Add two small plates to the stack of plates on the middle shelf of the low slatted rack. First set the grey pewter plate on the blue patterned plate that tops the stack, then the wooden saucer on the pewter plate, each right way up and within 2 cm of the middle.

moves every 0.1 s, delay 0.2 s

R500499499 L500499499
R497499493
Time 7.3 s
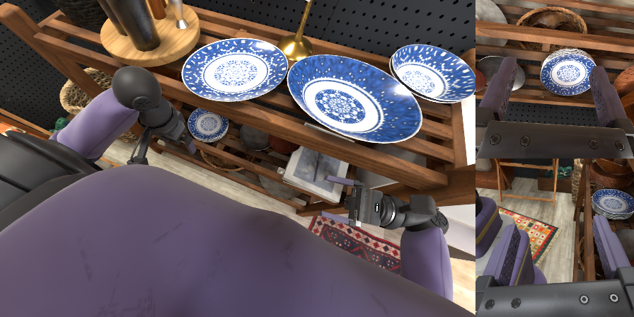C568 R548589266404507527526484595068e569578204 L464594299500600500408500540068e420566270

R492499483 L499500499
R490500477
R490500476
R493499483
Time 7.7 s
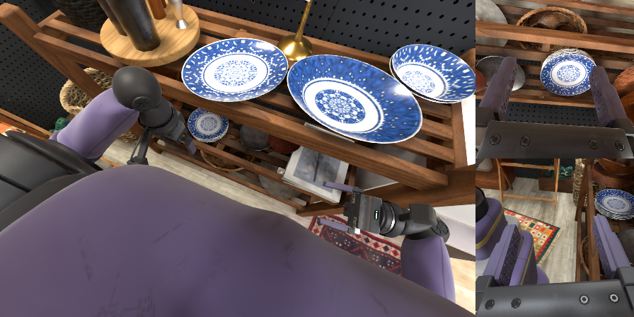C568 R546589261404507528526484595068e567578200 L464594299500600500408500540068e420566270

R497499492
R499500498
hold
hold
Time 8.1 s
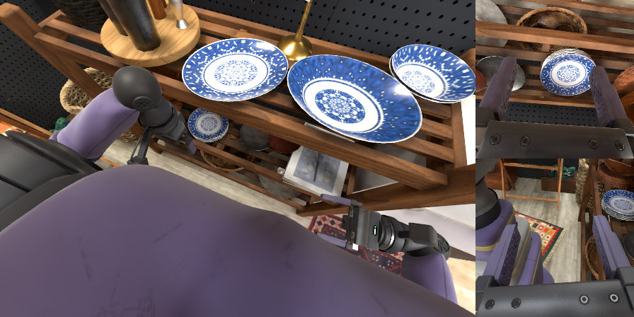C568 R544589256404507528526484595068e565576193 L464594299500600500408500540068e420566270

R499501499 L500501499
R499506499e504504500 L500506499e498502503
R500512499e507508499 L499512499e496506504
R500517499e507513499 L499517500e495509505
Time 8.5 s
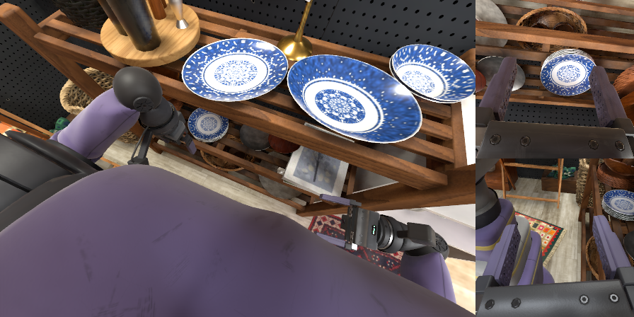C568 R544589256404507527526484595068e565576194 L464595299500600500408500540068e420566270

R500522499e505516500 L500523500499500500500e493506507
R500526499e505517502 L500529500498500501500e495510506
R500523499e504517502 L499526499e499516503
R500520499e504517501 L499522498499500500500e500519502
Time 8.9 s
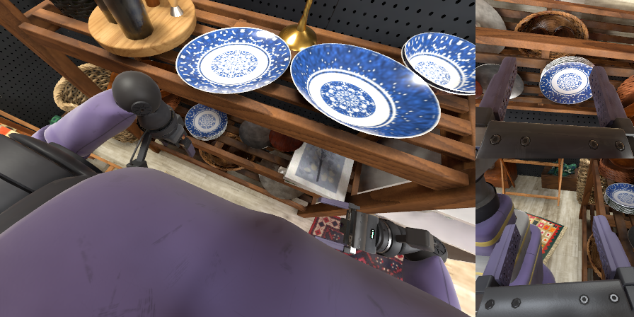C568 R541592252404507529527484595068e564574189 L461597296499600498409500541068e415562270

R500519499e504518501 L500521498498500500500e501521503
R500519500e503518501 L500522499498500501500e502521504
R500519500499500500500e503517501 L499522499498500501500e502520504
R499519499e503517501 L499522499498500501500e501520503
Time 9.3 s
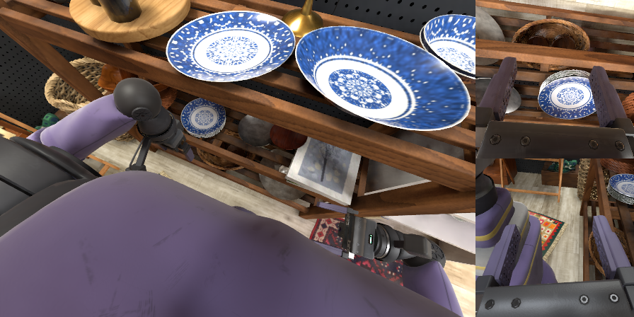C568 R542590249404507527526484595068e566570186 L461596292498600496408500540068e414559266

R499519499e503517501 L499522499498500501500e501520503
R500519499e504517501 L499522498e501520503
R500520499e504518501 L499523498498500501500e501521503
R500521499e503518501 L499524498498500501500e502522503
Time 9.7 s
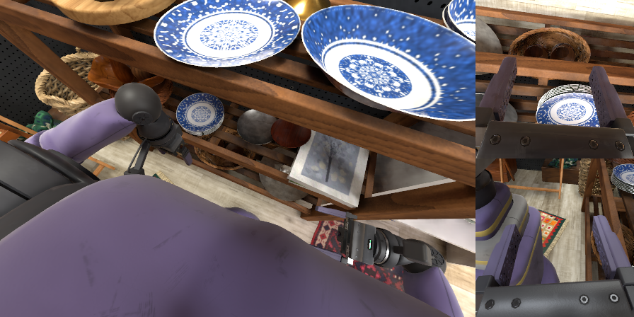C568 R537590248404507528526485595068e563569184 L457598290497600493409500540068e411559266

R500519499e503517501 L500523499498500501500e502522503
R500518499501500500500e504516501 L500522499498500501500e502520504
R500519499e504516501 L499522498498500501500e501520503
R500516499e504516501 L499519498498500501500e501519503
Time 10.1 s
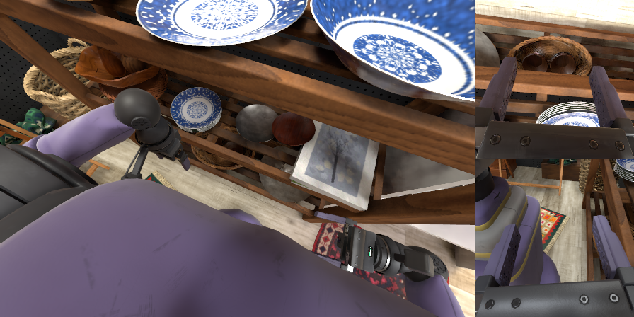C568 R542590246404507526525485596068e570568184 L461600287495599489408500539068e416560263

R500510500e505512500 L499513499e501517504
R499505499e505506500 L499506499e500509503
R499501499
hold
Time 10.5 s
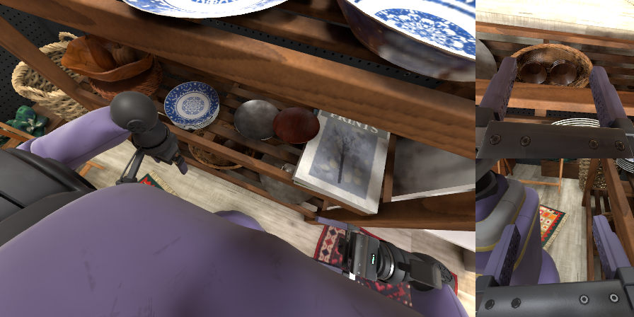C568 R538591243404507527526484595068e567569179 L457602285494599487408500540068e412563262

hold
hold
L502501503501498496500e498496499
L505502506502496491493e495493496
L509502507502494488500e497499492
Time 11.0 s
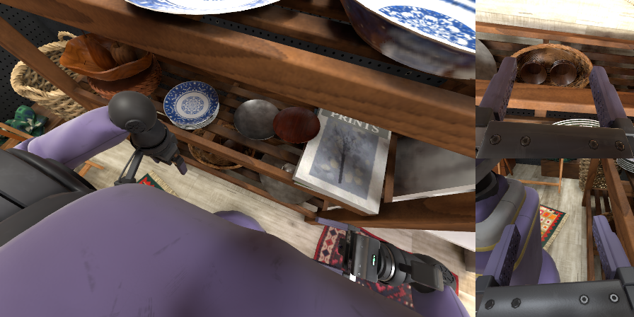C568 R538590242404507527526484595068e567568179 L457601284494599487408500540068e412562262

L513502509502492486488
L517501509503491485500
L519501508502490485496
R500500499 L522500507501489485500
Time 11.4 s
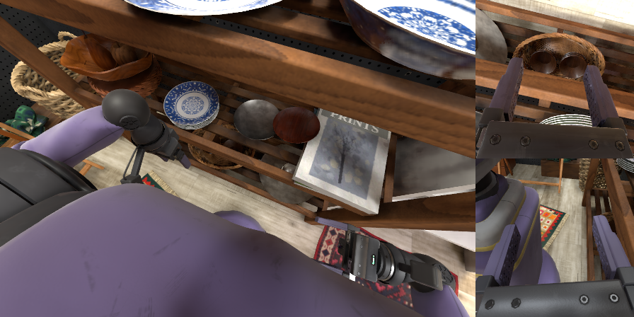C568 R538591242404507527526484595068e567568179 L461603288512599490406515532056e411562259

L525499507501489485495
L527499506501489486500
L528499505501488486495
L529498505500488486500
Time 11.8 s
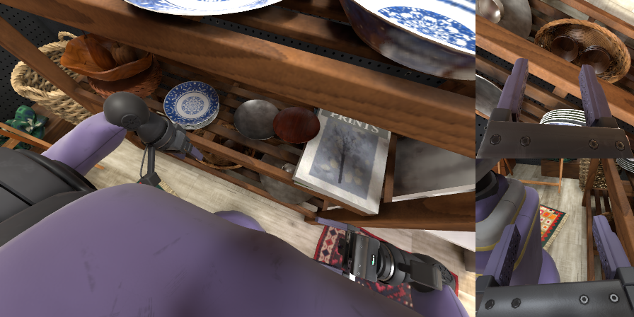C568 R538591242404507527526484595068e567568179 L471603292535594496408535517047e415568255

L530498505499488487495
L532498505499487487500
L533498505500487487495
L533498505500487487500
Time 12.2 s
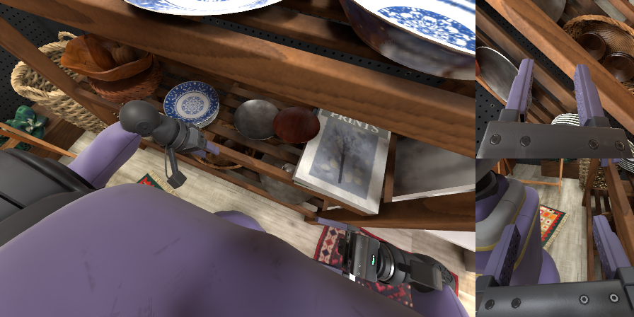C568 R538591242404507527526484595068e567568179 L484603294553585504415553501037e421576253

L533498505499487487494
L534498505499486488500
L533498505499486488496
L532498505500486488500
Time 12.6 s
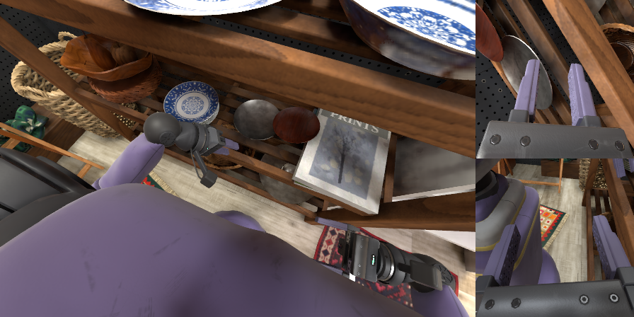C568 R538591242404507527526484595068e567568179 L499602297567573515429568484026e431584250

L532499506500486488500
L530499507500486488500
L528498507501486489500
L524498508502486489500
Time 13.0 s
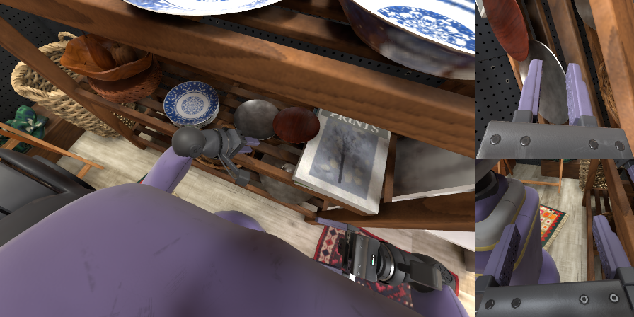C568 R538591242404507527526484595068e567568179 L513602300574561529447579470022e445589244

L520498508503486489500
L514498507503488492500
L509498506502490494500
L504498503501494496500
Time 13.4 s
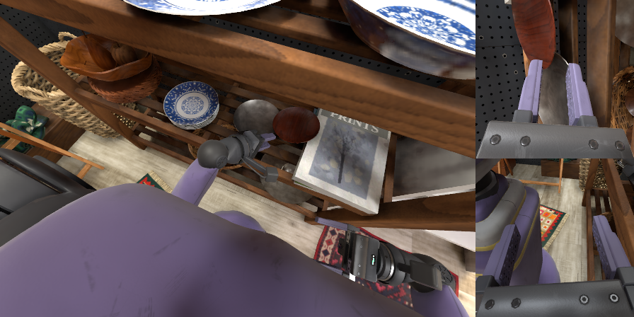C568 R538591242404507527526484595068e567568179 L524602304575547547468587463022e458591236

Le500501501
hold
hold
hold
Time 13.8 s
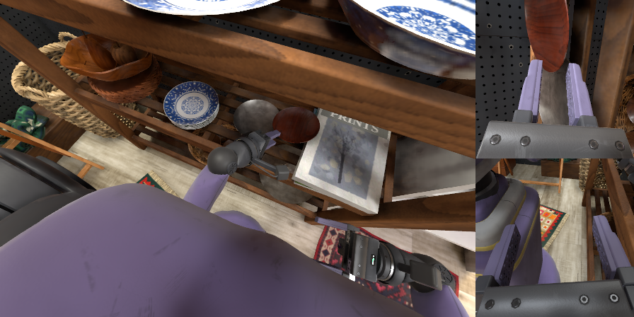C568 R538591242404507527526484595068e567568179 L527601306572542555477589462022e462590234

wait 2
L498499500
hold
L499499499
hold
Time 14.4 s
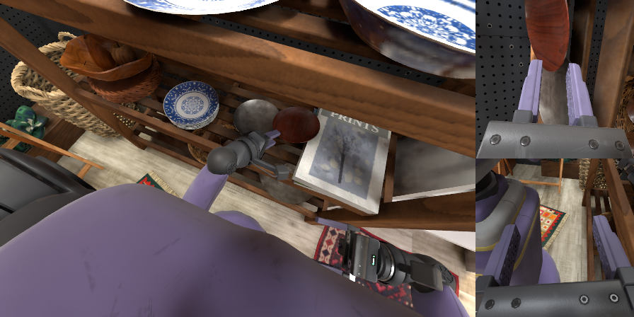C568 R538591242404507527526484595068e567568179 L527601306572542555477589462022e461590234

hold
L504507503
L509513506499500501500
L510513506
L509511506499500501500
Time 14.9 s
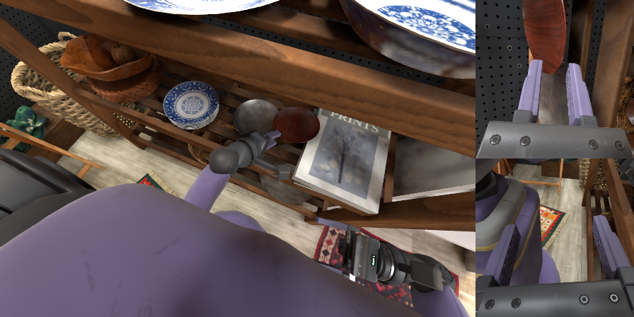C568 R538591242404507527526484595068e567568179 L528603307572542554477589462022e462590234

L508506506
L508501507e505501512
L507499507e503501514
L506499506e503501512
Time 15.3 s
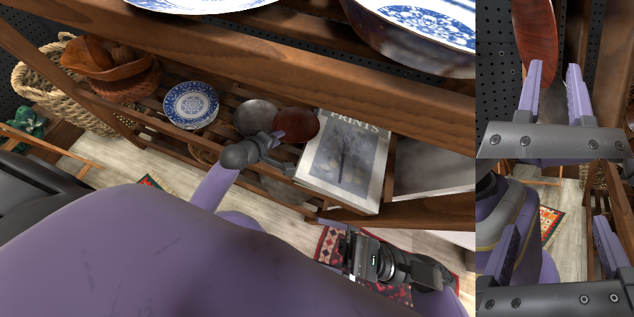C568 R538591242404507527526484595068e567568179 L533607310572544554475588460022e466591238

L504499503
hold
hold
L499499500500500500478
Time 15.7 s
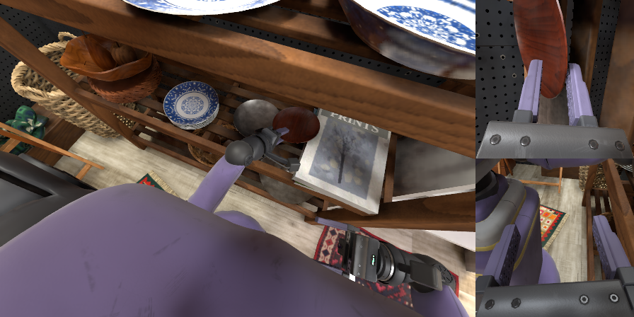C568 R538591242404507527526484595068e567568179 L535607312572544554475588460022e467591242

hold
hold
hold
hold
hold
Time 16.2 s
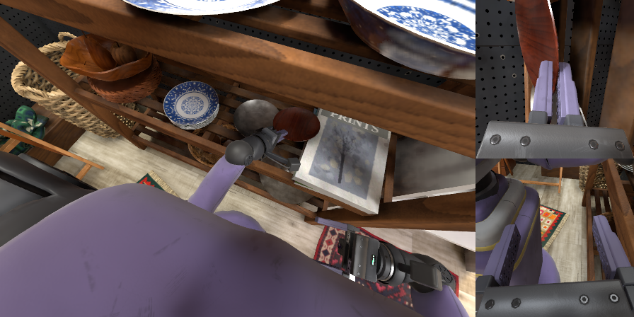C568 R538591242404507527526484595068e567568179 L535607312572544554475588460003e467591242

L502489499501503500500
L505481498501506501500
L510481497502509502500
L515485496503511502500
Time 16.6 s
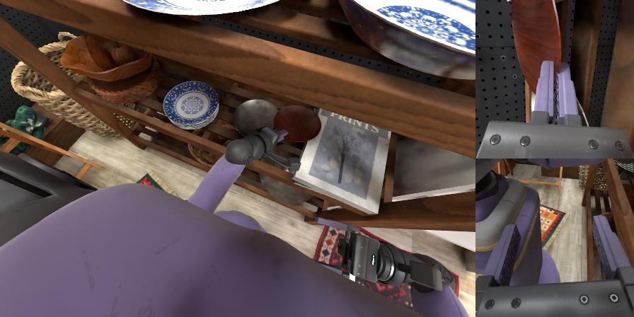C568 R538591242404507527526484595068e567568179 L536606312572545553474588461002e467591243

L520491495503513503500
L523496494503514503500
L522500494503513503500
L518503494502512503500
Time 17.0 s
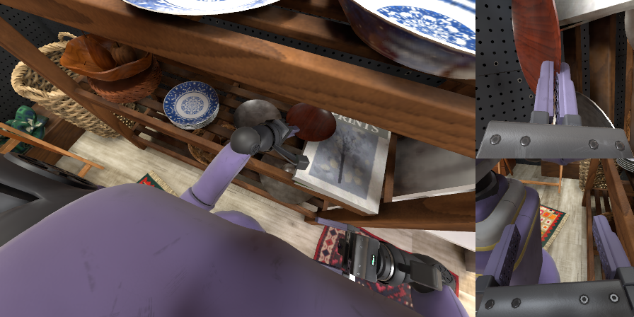C568 R538591242404507527526484595068e567568179 L543600310578547541464588469002e469591250

L511505496502509502500
L504506498501506500500
L501503499
L499500499500501500500
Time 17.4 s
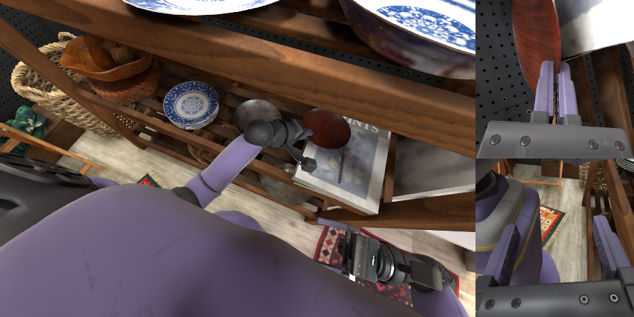C568 R537591242404507527526484595068e567568179 L551601308582550529455587479002e471590258

L499499499
hold
L499499500501500499515
hold
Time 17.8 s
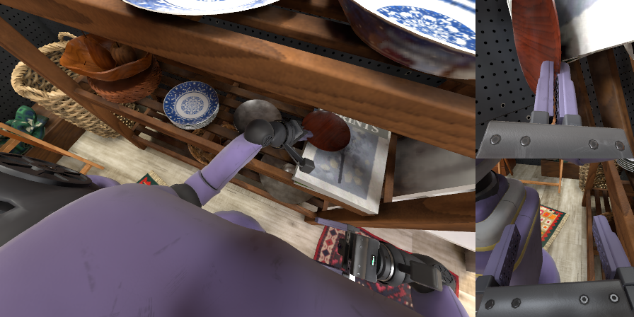C568 R537591242404507527526484595068e567568179 L551603308583550526454587480002e470590259

L499499499
hold
hold
hold
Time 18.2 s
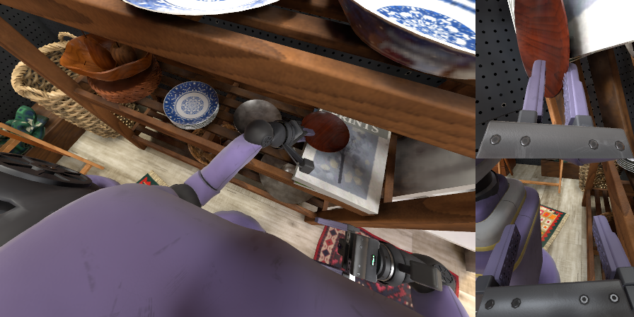C568 R537591242404507527526484595068e567568179 L551603308583549527454587481017e470590259

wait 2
L491496497
L481493495500499500500
L474493496500496501500
L469495498500492501500
L464498501500488501500
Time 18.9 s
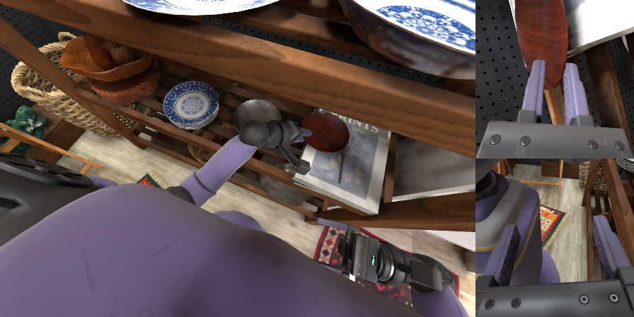C568 R537591242404507527526484595068e567568179 L547601307583549527455587480017e467591257

L459500503500484502500
L457502503500483502500
L457505503500483502503
L456508504500483502500
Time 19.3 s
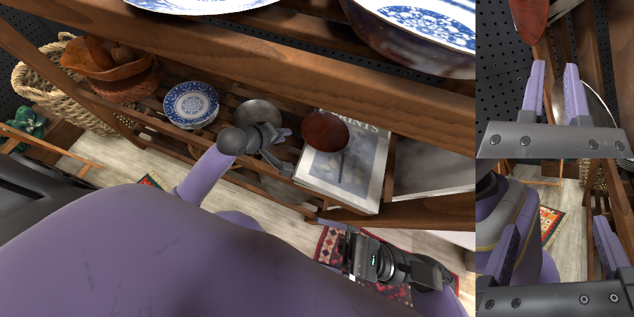C568 R538591242404507527526484595068e567568179 L532600307576551541457586473017e459592248

L456509504500483502505e487494475
L456509503500483502500e489493476
L459509503500484502500e493493477
L474506502500489502500e498496486
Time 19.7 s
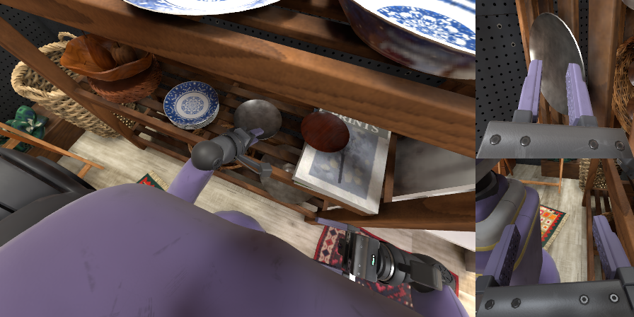C568 R538591242404507527526484595068e567568179 L513603308562553558463585462022e453590236

Le502499496
L498500500
hold
L499500500
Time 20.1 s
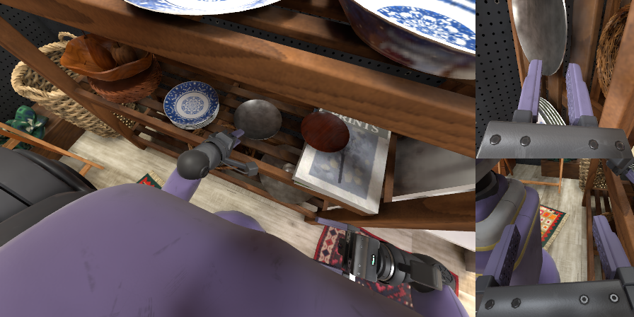C568 R538591242404507527526484595068e567568179 L502605309551554567467584457022e451588229

L502506504
L505512509
L506513510
L506510509
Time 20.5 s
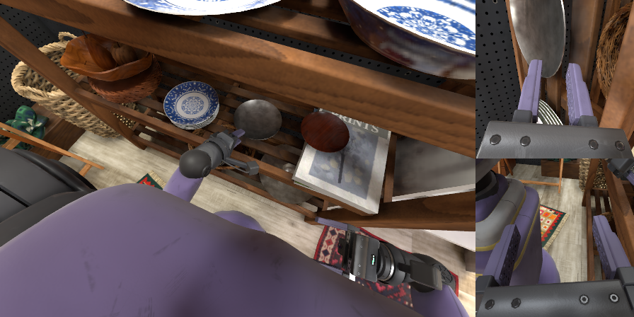C568 R538591242404507527526484595068e567568179 L503608311551554567467584457022e451588230

L506505509
L506502508
L506500508
L506499508
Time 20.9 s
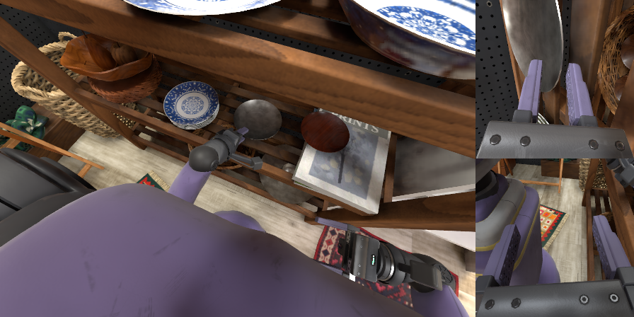C568 R538591242404507527526484595068e567568179 L506611315551554567467584457022e454590234

hold
L500499501
hold
L499499500500500500478
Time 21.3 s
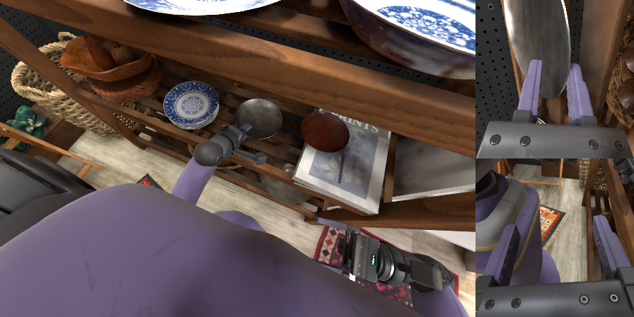C568 R538591242404507527526484595068e567568179 L508612318551554567467584457022e457591237

hold
hold
hold
hold
hold
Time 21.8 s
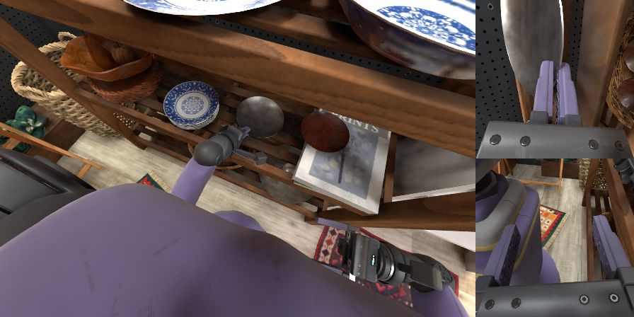C568 R538591242404507527526484595068e567568179 L508612318550555567467584457003e457591237

L497491499
L495482500
L490475501500498499500
L483470503500496499500
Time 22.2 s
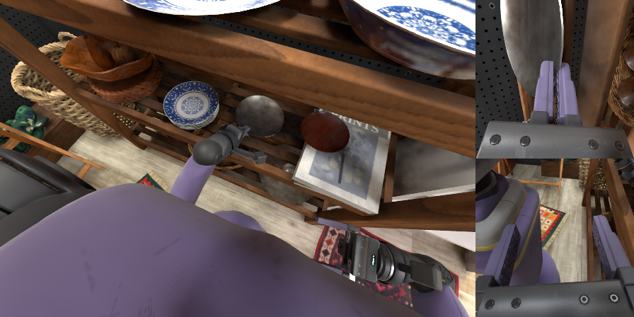C568 R538591242404507527526484595068e567568179 L507609318550555567467583456003e456591237

L475473504500494499500
L468480506499491498500
L459489508497488498500
L453496508496485498500
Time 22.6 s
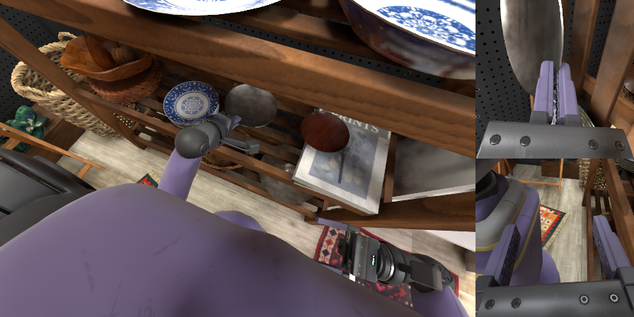C568 R538591242404507527526484595068e567568179 L499598319546556569471583453003e455591238

L450499508497484498500e487498498
L450499508497484499500e487498500
L450499508496484499500
L453499507497485498500
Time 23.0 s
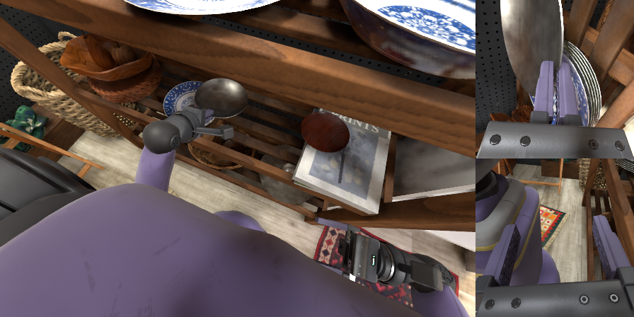C568 R538591242404507527526484595068e567568179 L478596322532559574484580443003e450590237

L471499504499491499500
hold
L498499500
L499499500
